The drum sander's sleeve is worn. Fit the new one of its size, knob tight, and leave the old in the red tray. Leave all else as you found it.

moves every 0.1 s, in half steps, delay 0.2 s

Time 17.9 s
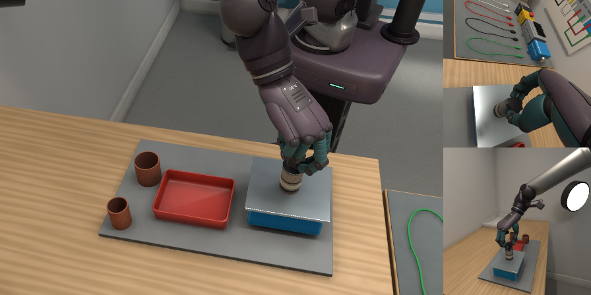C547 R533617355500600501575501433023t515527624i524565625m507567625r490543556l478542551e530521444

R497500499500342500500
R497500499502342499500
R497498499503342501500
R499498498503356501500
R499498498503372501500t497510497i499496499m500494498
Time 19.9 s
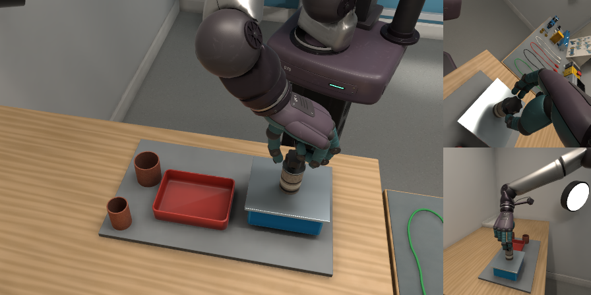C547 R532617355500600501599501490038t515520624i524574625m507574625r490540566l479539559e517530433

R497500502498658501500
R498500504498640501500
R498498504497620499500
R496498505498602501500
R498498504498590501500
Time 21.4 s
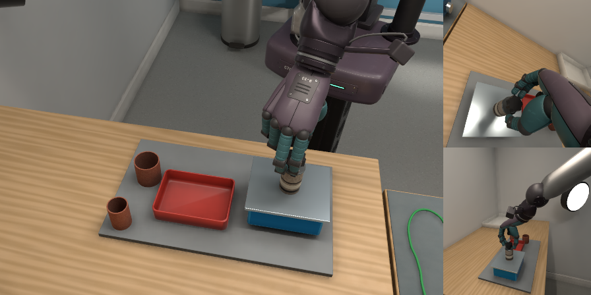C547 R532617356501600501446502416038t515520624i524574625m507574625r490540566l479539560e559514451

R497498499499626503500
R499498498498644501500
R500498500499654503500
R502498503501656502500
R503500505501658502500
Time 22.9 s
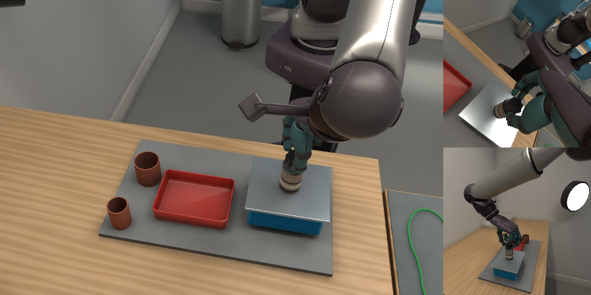C547 R532617355498600500506500600030t515525624i524570625m507570625r490540566l479539559e562533404

Rt501503500i499500500m500498500
Rt501511498i499497499m500496499r500500498l500500498
Rt501517496i499495498m499493497r500500497l500500497
Rt501513497m499494498
Rt501513497i499494499m499493498r500500497l500500497
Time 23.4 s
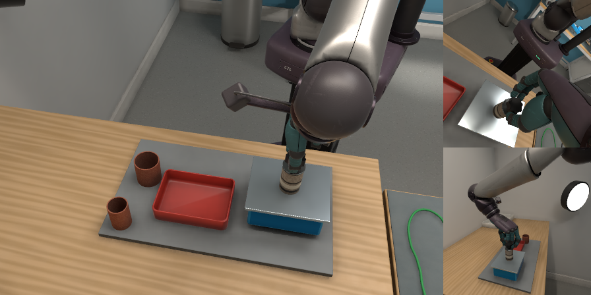C547 R532617355500600500521500598026t515526625i523566625m507567626r490540566l479539559e561534403

R499498503500492500500i499494499m500493498r500500497
R499498503500482500500l501500498
R501498502500456500500t501513497r500500497l501501498
R499498503498428501500t500514496l500501498
R499498503498394501500r500500497l500500498
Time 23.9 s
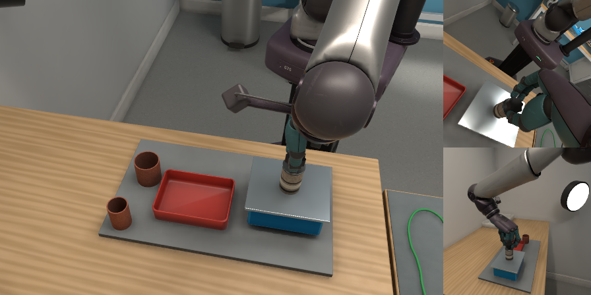C547 R532617355500600501518500598024t516527624i523565625m506566625r490540561l479539555e561534403

R499498503500370500500r500501497l500500498
R499498503500354500500l500501498
R499498503500346500500
R499498503501342502500
R499498503501342502500r499501499l500501499
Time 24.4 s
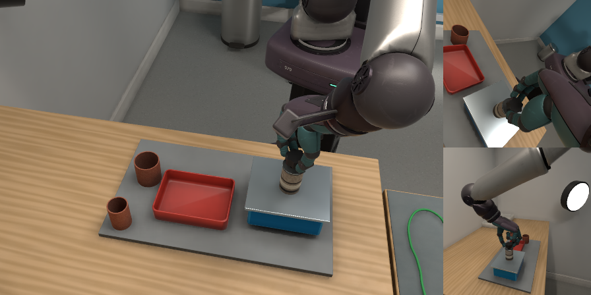C547 R532617355500600499455501589024t516527624i523565625m506566625r490541557l479540552e566529410

R499498503501342502500
R501498504500342500500
R501498504498342501500t499516496r500502499
R501498504498346501500
R499498506498364501500
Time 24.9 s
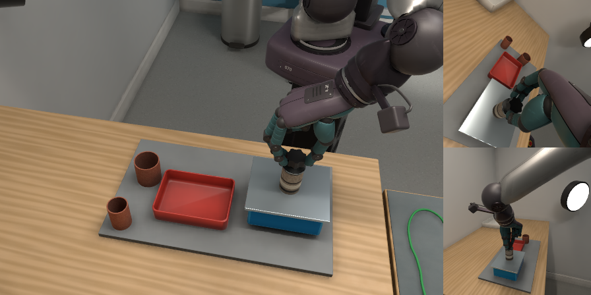C547 R532617355501600500400501507024t516526624i523564625m506565625r490542556l478542551e565518431

R499498506498386501500
R499498506498404501500
R497500507497414499500e480496538
R496498505497424499500
R495498503497432499500t498513497i499493498
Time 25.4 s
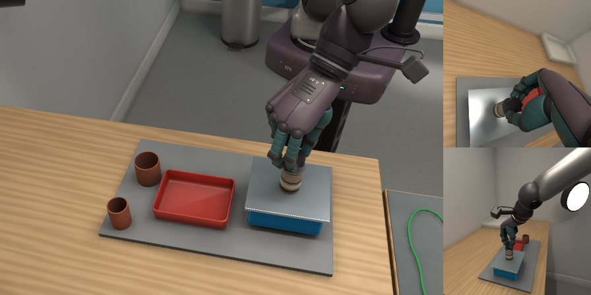C547 R532617355500600501431501428023t516527624i523565625m506566625r490543556l478542551e560514448

R495498503497438499500
R495500503497440499500e471502503
R495500503499442498500
R495500503500434500500e450504498
R494500502499426498500
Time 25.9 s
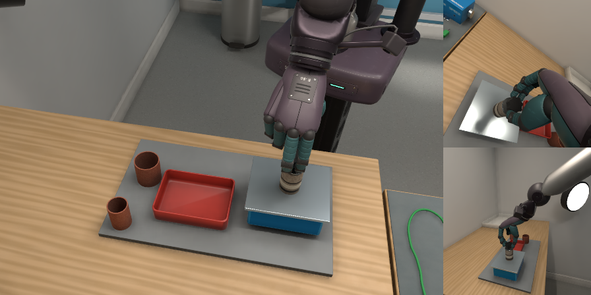C547 R533617355500600501471501404023t516527624i523565625m506566625r490543556l478542551e557514452

R496498501499420498500
R496498501498410497500
R496498501498390497500
R496498501498368497500
R496498501499354496500
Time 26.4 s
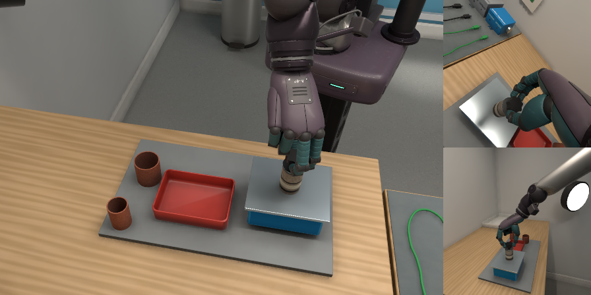C547 R532617355499600501518501402023t516528624i523566625m506566625r490543556l478542551e547515450

R496498501499346496500
R496498501501344497500
R496498501501344497500
R496498501501344497500t497514496
R497498499502344499500
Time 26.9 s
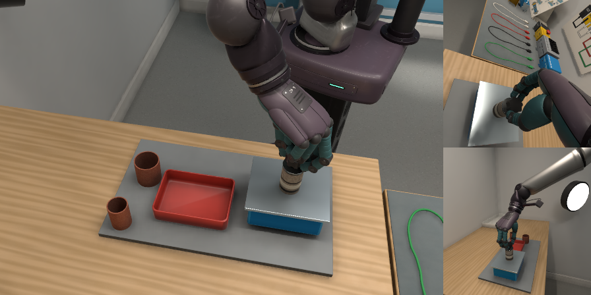C547 R532617355499600500589501455023t516527625i523565625m506566625r490543556l478542551e524524440

R497498499502342499500
R497498499502348499500
R500498500502362499500
R500498500503384501500t499509498i500496499m500495499
R500498500503414501500t500502500i500499500m500499500
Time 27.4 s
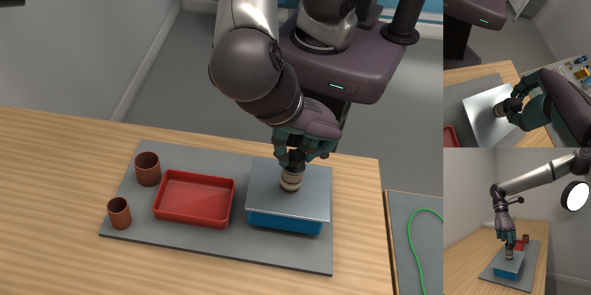C547 R532617355500600499584501554023t515527624i523565625m506566625r490543556l478542551e513538421

R500498500503446501500t500498500i500502500m500501500
R501498502503478501500t500496500i500504500m500503500
R499500503500510500500t500493500i500506500m500506500r500499501l500500501
R499500503500546500500i500507500m500507500r500498504l500498504
R498500504500578500500i500504500m500504500l500499503
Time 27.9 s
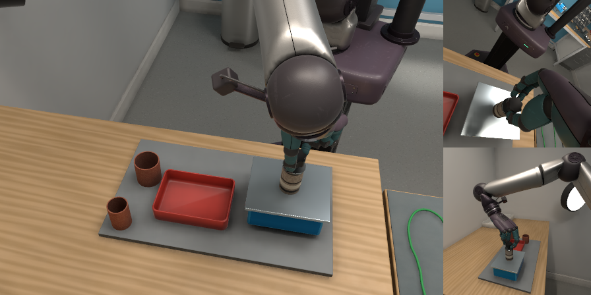C547 R532617355500600500543500590028t515525625i524568625m506568626r490543556l478542551e515543413

R498498504500610500500t500499500r500498506l500499504
R499498503500634500500r500500504
R499496503500648500500r500500504l501498504
R499496503499654498500r500500503
R498496501499656498500r500500502l501499503
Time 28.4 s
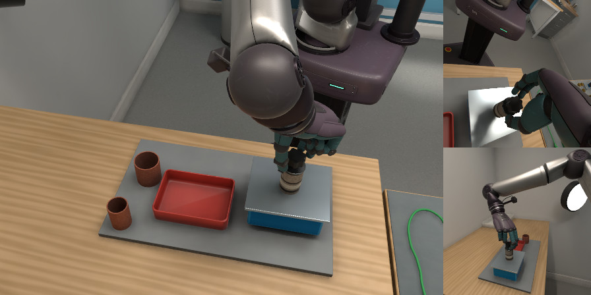C547 R532617355499600500581501559039t515520625i524573625m506574626r490541562l478541555e513539419

R498498501499658498500r500500502
R498498501499660498500r500500502
R499498503497660499500l500500501
R498500504497658499500
R496500505498652501500
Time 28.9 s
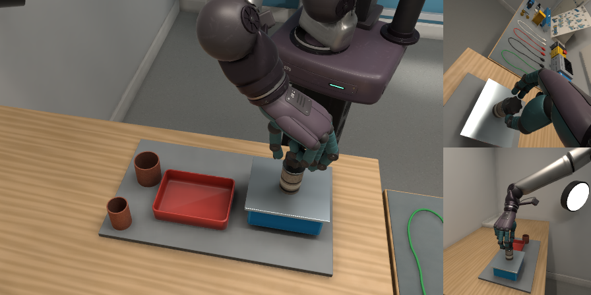C547 R532617355500600501593501463039t515520625i524573625m506574626r490541566l479539559e521526439

R495500503498634501500
R498498504498614501500
R498498504498598501500
R499496503498586501500
R501496502497574502500
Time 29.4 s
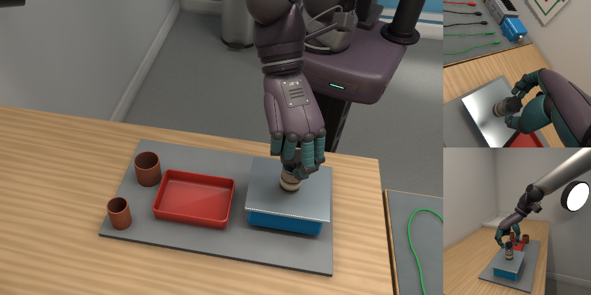C547 R532617355500600502524501403039t515520625i524573625m506574626r490541566l479539560e544516450

R500496500496566501500
R501496502497562499500e540498502
R500496500497560499500
R501496502500562500500
R500496500498570501500e525500487
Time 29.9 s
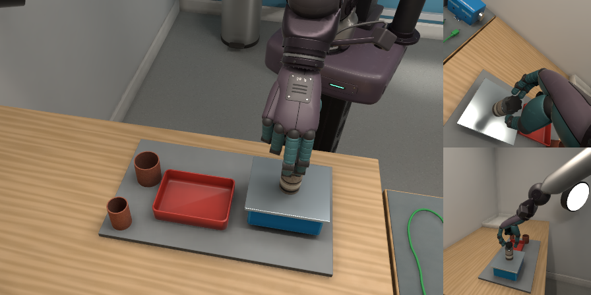C547 R532617355500600501474501403039t515520625i524573625m506574626r490541566l479539560e555514452

R498496501498576501500
R497496499498580501500
R497496499499592503500
R497496499499612503500
R499498498499632503500
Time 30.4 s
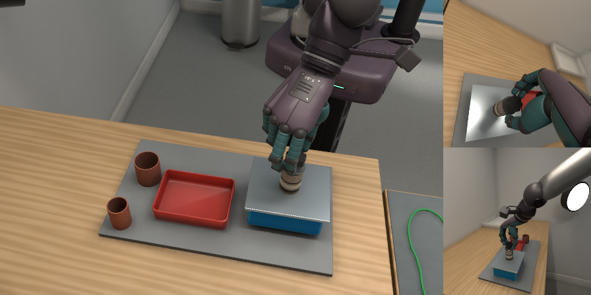C547 R532617356501600501435501424039t515520625i524573625m506574626r490541566l479539560e559514450

R500498500499648503500e530526389
R501500502499654503500
R502500503501656502500
R502500503501658502500
R502500503502658499500
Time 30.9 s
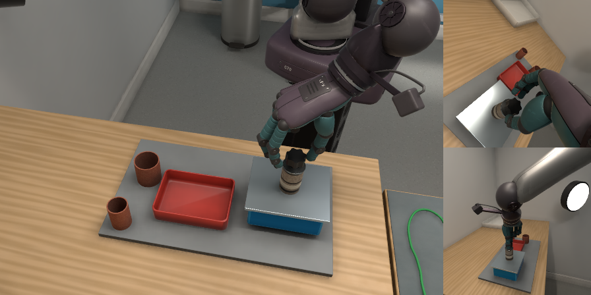C547 R531617355500600499400500498039t515520625i524573625m506574626r490541566l479539560e563517434

R504502502502658499500
R504502502501656497500
R504502502501650497500t500511500i500489500m500488500
R501500502501636497500t500505499i500498500m500497499r500500499
R501500502501610497500t500504500i500497500m500496500
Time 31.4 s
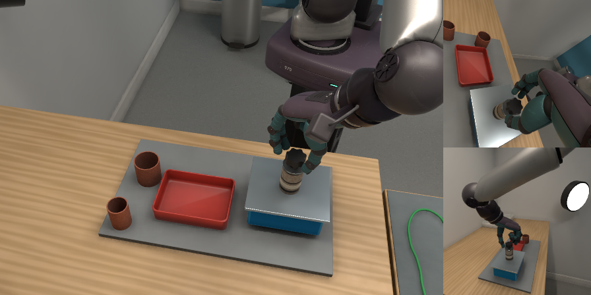C547 R532617355498600499447500585039t515520625i524573625m506574626r490541566l479539560e566528412

R501500502501580497500t501503499i500498499m500498499
R501500502499550496500t501509498i499494499m500494499r500500499l500500499
Rt501514497i499492499m500492498r500500497l501500497
Ri499494499
Rt502513497r500500497
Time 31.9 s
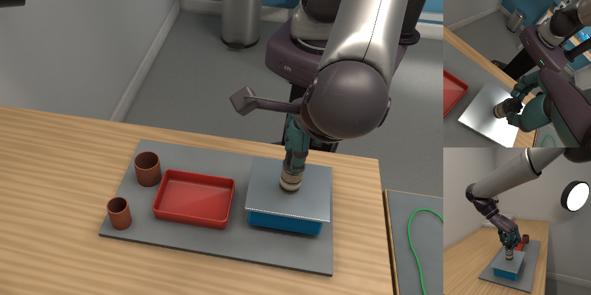C547 R532617355498600501514500599026t515526624i524566625m506567625r490541565l479539559e561534403

Rm500493498r500500497l501501497
hold
Rm499493497r500500497
Rt502513496i499494498r500500497l500500498
Rt502514496m499492497l500500498
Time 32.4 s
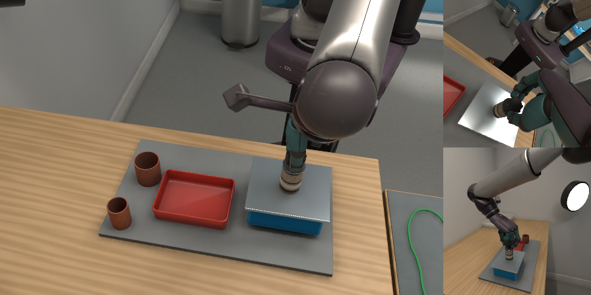C547 R532617355500600500519500598024t514527624i524565625m507566626r490541561l479540555e561534403

R499498503500494500500r500501497l500500498
R499498503500484500500l500501498
R499498503500458500500
R499498503500432500500
R499498503498400501500m500493498r499501499l500501499
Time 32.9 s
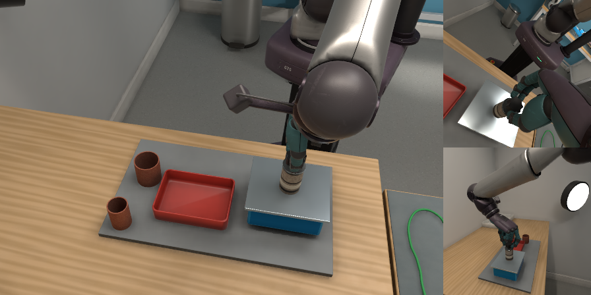C547 R532617355500600500516500599023t515527624i523565625m506566625r490541557l479540552e561534403

R499498503498374501500
R499498503500358500500
R499498503500348500500e511446590
R499498503501346502500
R499498503501344502500t499514497r500501500
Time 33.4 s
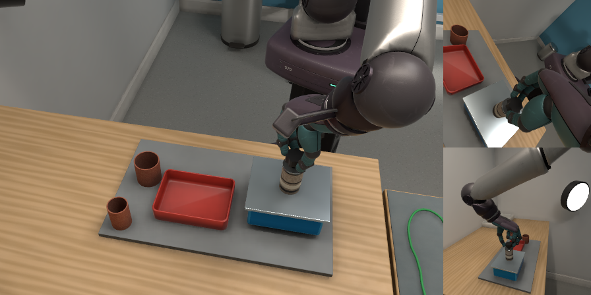C547 R532617355500600499455501589023t516527624i523565625m506565625r490542556l478542551e565529410

R499498503499346503500
R499498503498346501500
R499498503498346501500t498515496m500495498
R501498504500348500500
R499498506498364501500
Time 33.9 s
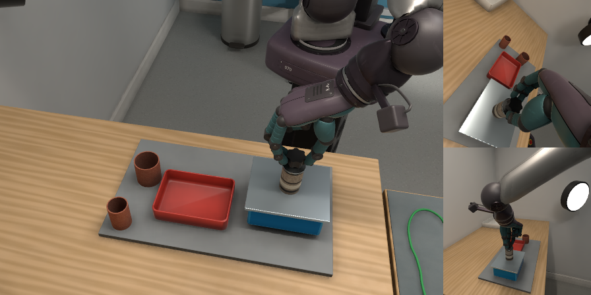C547 R532617355500600500400500509024t516526625i523564625m506565625r490543556l478542551e564518431

R499498506498382501500
R499500506498400501500
R498500504498412501500
R496498505497424499500e481498525
R495498503497434499500
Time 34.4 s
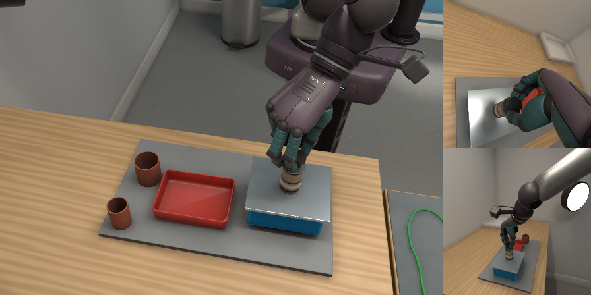C547 R532617355500600501430501429023t515527624i523565625m506566625r490543556l478542551e560514449

R495498503499440498500
R495500503499442498500
R494500502499442498500e468502500
R494500502499436498500
R494498502499428498500t498513496m500492497
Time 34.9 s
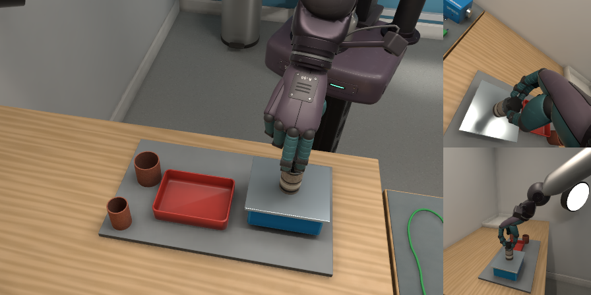C547 R532617355500600501469501405023t515528624i524566625m506566625r490543556l478542551e557514452

R496498501498422497500
R496498501498414497500e424512482
R497498499499394496500
R497498499499372496500
R496498501499356496500
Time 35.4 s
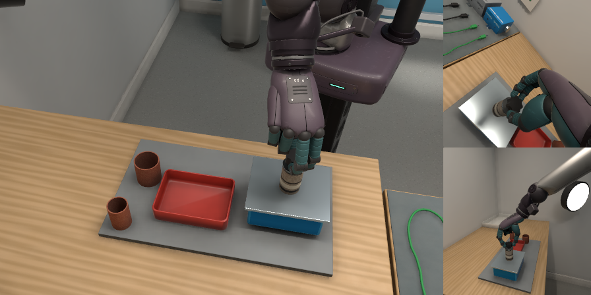C547 R532617355499600501516501401023t515528624i524566625m506566625r490543556l478542551e549515450

R496498501499350496500
R496498501499348496500
R496498501501346497500
R496498501502346496500
R496498501503346498500
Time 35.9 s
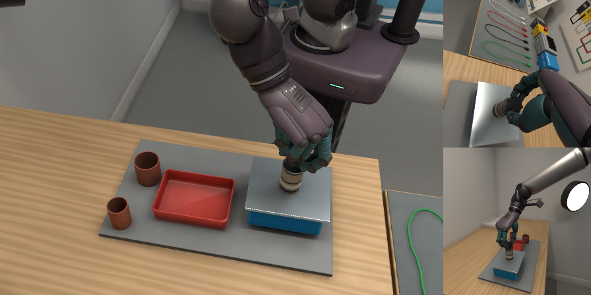C547 R532617355499600500587501451023t515527624i523565625m506566625r490543556l478542551e526523441

R497498499503346498500t497514497m501494498
R498498501502350499500
R498498501502364499500
R498498501503386501500t499509498i500496499m500495499
R500498500503416501500t500502500i500499500m499498500
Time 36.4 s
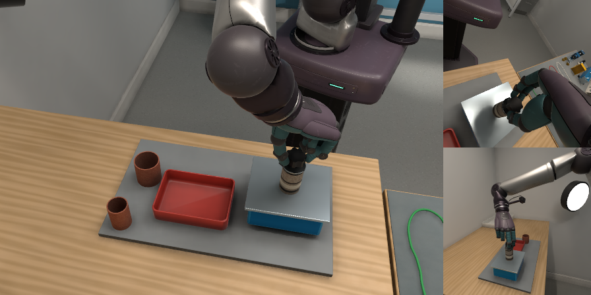C547 R532617355499600499587501549023t514527624i524565625m507566625r490543556l478542551e514537422

R500498500503448501500t501498500i500502500m499501500
R500498500503480501500t501496500i499504500m500503500
R499498503502510499500t500494500i500506500m500506500r500500501l500500501
R498498504502544499500i500506500m500507499r500497503l500499503
R498498504500576500500t501497500m500504500r500498506l501497504
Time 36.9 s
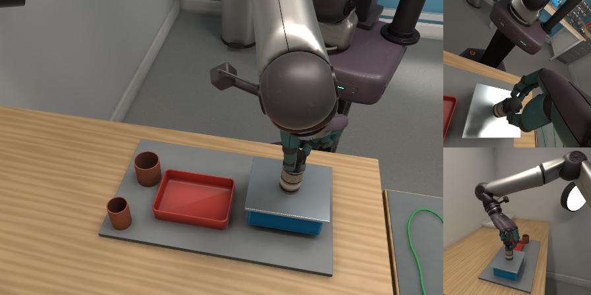C547 R532616355500600500549500587028t514525625i524568625m506568626r490543556l478542551e515542413

R499500503500608500500r500499504l500499504
R499498503500630500500r500500503l500499502
R499498503500644500500r500500502l500500502e514440590
R499496503499652498500r500500502
R499498503499654498500r500500502l501500502
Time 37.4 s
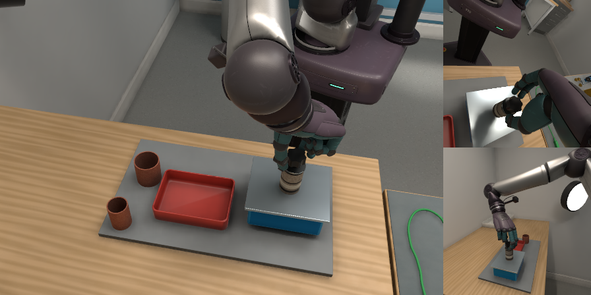C547 R532617355499600500584501555038t515521624i524574625m506574626r490541561l478540555e513538420

R498498501499656498500r500500502
R498498501499654498500r500500502l500500502
R497498502497654499500r500500502l500500502
R498500504497654499500
R496500505498650501500
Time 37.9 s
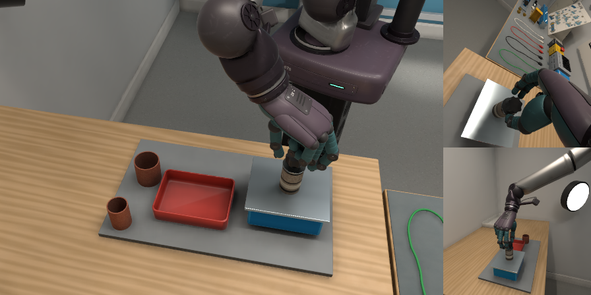C547 R532616355500600501591501459038t515521624i524574625m506574626r490541564l479539558e523524439

R496500505498632501500
R498498504498614501500
R499498503498598501500
R501496502497586499500
R501496502496574501500
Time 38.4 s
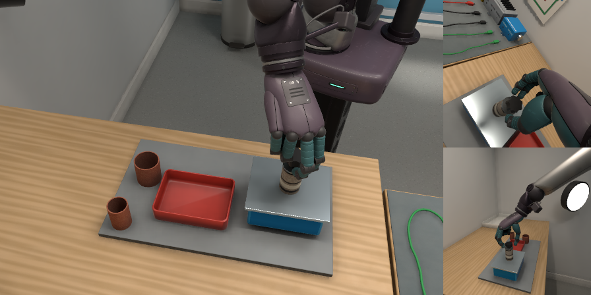C547 R532617355500600502522501402038t515521624i524574625m506574626r490541566l478539559e546515450

R500496500496566501500
R500496500498560501500e536498502
R502496499498558501500
R501496502500562500500
R500496500498570501500e524502489
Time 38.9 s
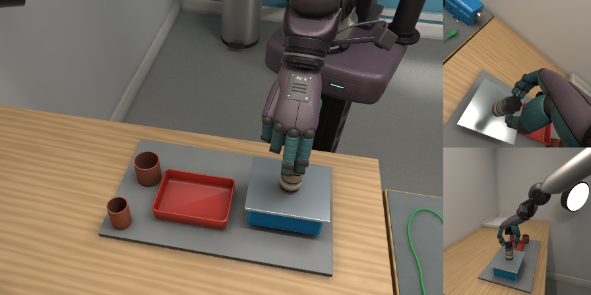C547 R532617355500600501472501404038t515521624i524574625m506574626r490541566l478539559e555514452

R497496499498576501500
R497496499498582501500
R497496499498598501500
R497496499499618503500
R497498499499636503500
